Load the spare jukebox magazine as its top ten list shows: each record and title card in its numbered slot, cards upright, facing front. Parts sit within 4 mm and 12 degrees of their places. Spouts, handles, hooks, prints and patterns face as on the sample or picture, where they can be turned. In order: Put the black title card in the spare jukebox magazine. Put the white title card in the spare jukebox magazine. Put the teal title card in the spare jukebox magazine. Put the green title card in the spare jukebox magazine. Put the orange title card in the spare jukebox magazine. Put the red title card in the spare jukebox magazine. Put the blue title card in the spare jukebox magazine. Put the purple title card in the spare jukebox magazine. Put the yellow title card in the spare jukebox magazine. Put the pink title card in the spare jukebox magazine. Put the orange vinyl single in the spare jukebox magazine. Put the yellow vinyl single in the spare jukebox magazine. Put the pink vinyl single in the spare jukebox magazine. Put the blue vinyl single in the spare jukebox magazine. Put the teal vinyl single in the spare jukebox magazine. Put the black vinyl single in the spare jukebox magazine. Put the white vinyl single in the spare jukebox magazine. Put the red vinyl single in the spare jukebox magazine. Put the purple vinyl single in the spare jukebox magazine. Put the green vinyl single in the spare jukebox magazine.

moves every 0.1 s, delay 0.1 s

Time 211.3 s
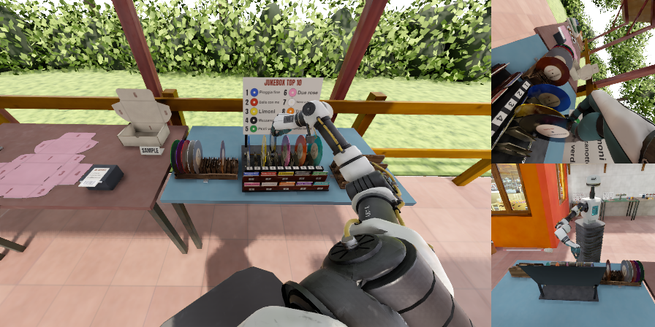C544 R538606415488587548402482508000t515543624i517553625m506545563r490543556l478542551e585583317 E468543

R500510499
R500513499
R500517498
R499520498
R499520498
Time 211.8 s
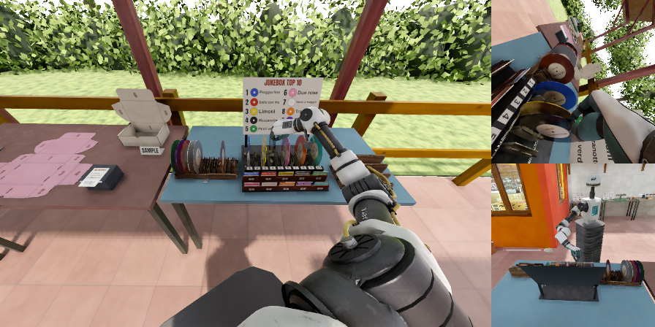C544 R538614416488587548402482508000t515543624i517553625m506545563r490543556l478542551e584586316 E468543

R500517499
R500512499501500500500
R500506498
R499501498
hold
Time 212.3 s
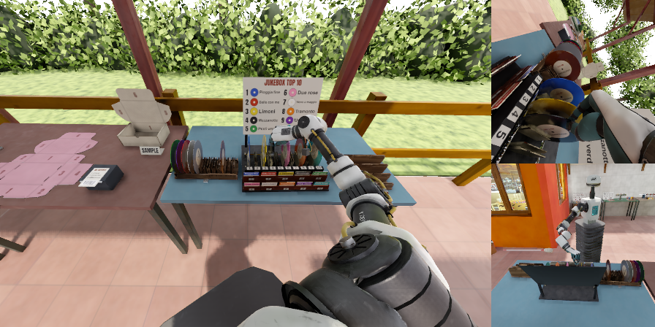C544 R538621416488587548402482508000t515543624i517553625m506545563r490543556l478542551e583589315 E468543

hold
hold
Rt504520491i503480491
R500499499t501507498i501493498
Rt500499500i499501500
Rt499497500i498503499
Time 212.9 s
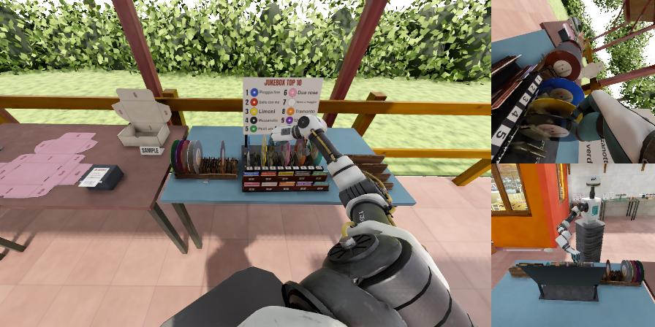C544 R538621416488587548402482508000t515542624i517554626m506545563r490543556l478542551e583589315 E468543

Rt500495500i499504500
Ri500503500
R499498498t500496500m500500501r500500501l500500501
Ri500501500m500499505r500498504l500498504
Rt500498500i499501500m500499504r500499503l500499503
